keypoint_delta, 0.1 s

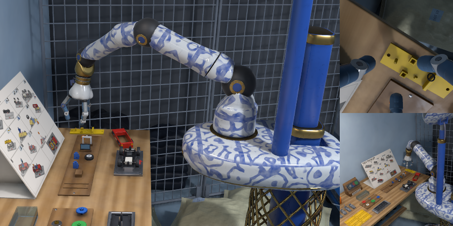R -328 705 1666, -15 99 -2, 99 15 6, 58, tips 0 -37 147, 32 18 146, -32 18 147. Base. Camera 765, 2 37 93, 100 -5 0

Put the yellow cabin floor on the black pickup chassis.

R501505499504501501495500501t500501500i500500500m501500500
